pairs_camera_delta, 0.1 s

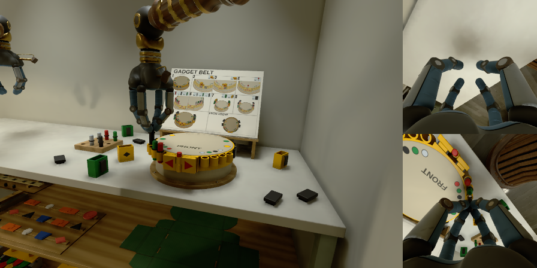R -150 -26 645, -4 97 24, -97 -9 20, 10, tips 0 -15 178, 14 0 178, 0 15 179, -15 0 179. L -891 -203 991, -4 97 24, 97 10 -21, 50, tips 0 35 179, 34 0 178, 0 -35 179, -35 0 179. Base. Camera 303, 4 -97 -25

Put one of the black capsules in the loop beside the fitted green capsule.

R: position x=-1 y=+0 z=+0 grip=-10 thumb thumb_x=+0 thumb_y=+12 thumb_z=-7 index index_x=-16 index_y=-1 index_z=-10 middle middle_x=+0 middle_y=-18 middle_z=-11 ring ring_x=+18 ring_y=+0 ring_z=-11 | L: position x=+0 y=+0 z=+0 rotation rx=+0.0 ry=+0.0 rz=-0.1 grip=+1 thumb thumb_x=+0 thumb_y=+0 thumb_z=+0 index index_x=+0 index_y=+0 index_z=+0 middle middle_x=+0 middle_y=+0 middle_z=+0 ring ring_x=+0 ring_y=+0 ring_z=+0 | base forward=+0 left=+0 turn_left=+0.0
